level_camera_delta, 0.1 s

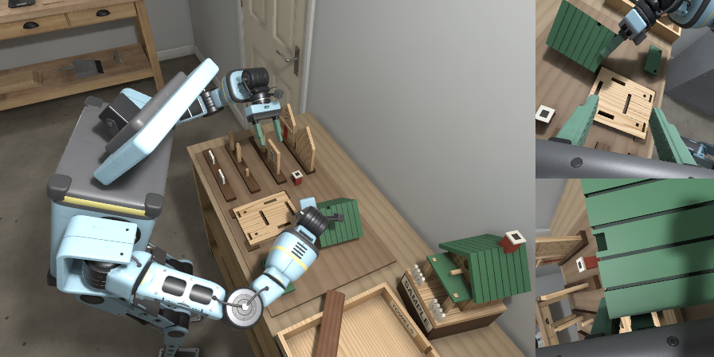R 137 977 766, 5 68 74, 23 71 -67, 12. L 9 800 922, 24 70 -67, -83 -21 -52, 61. Base. Camera 1923, 0 73 68, 100 0 0

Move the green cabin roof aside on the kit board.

R504506442500494500489 L514540545519507502495 B500500500
